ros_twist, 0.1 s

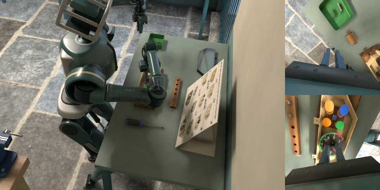R 330 94 85, 0 -1 -100, -97 -24 0, 19. L 270 448 152, 0 -1 -100, 45 -89 1, 17. Base. Camera 283 -1110 1256, 1 68 -74, 100 2 3

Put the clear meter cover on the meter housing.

right_twist: {linear: {x: -0.006, y: 0.008, z: 0.069}, angular: {x: 0.00, y: 0.00, z: 0.00}}
right_gripper: {position: 0.019}
left_twist: {linear: {x: 0.062, y: -0.011, z: -0.008}, angular: {x: 0.00, y: 0.00, z: 0.26}}
left_gripper: {position: 0.057}
cmd_vel: {linear: {x: 0.000, y: 0.000}, angular: {z: 0.00}}
